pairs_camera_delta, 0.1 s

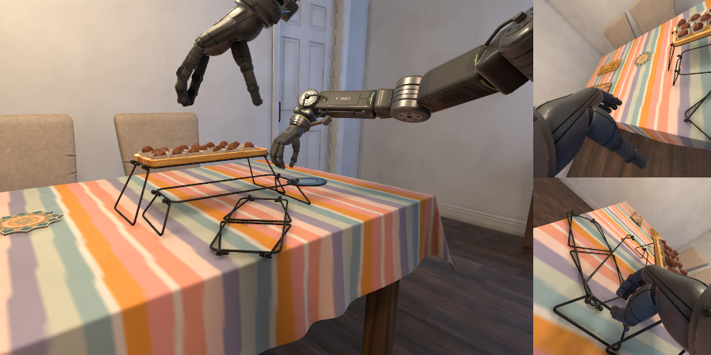R 61 -38 971, -1 98 20, -84 10 -53, 20, tips 13 25 103, 18 57 105, 3 59 105, -10 60 102, -23 64 92. L -63 -112 467, -1 98 22, 99 3 -10, 81, tips 13 10 103, 18 -89 104, 3 -90 105, -11 -90 102, -24 -88 86. Camera 286, 1 -98 -22

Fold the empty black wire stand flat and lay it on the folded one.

R: position x=-6 y=+19 z=+8 rotation rx=+1.1 ry=-1.1 rz=-0.3 grip=+8 thumb thumb_x=-1 thumb_y=-7 thumb_z=+1 index index_x=+0 index_y=+2 index_z=+0 middle middle_x=+0 middle_y=+1 middle_z=+0 ring ring_x=+0 ring_y=+0 ring_z=+0 little little_x=+0 little_y=-2 little_z=+0 | L: position x=+0 y=+0 z=-1 rotation rx=+0.1 ry=+0.0 rz=+0.0
